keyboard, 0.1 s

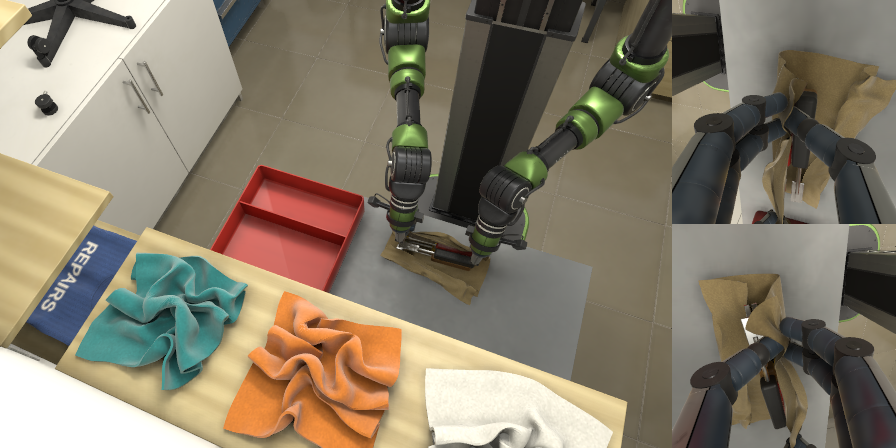R 88 1101 585, 11 98 18, 36 -21 91, 0, tips 0 -7 146, 12 5 147, -12 5 148. L 252 1101 520, 4 98 20, -38 20 -90, 0, tips 0 6 147, 12 -6 148, -12 -3 148. Base. Camera 1183, -7 88 48, 100 8 0

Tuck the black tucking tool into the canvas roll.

R> a2 f2 s4 i1 l1 L> a1 f3 s4 i2 l1
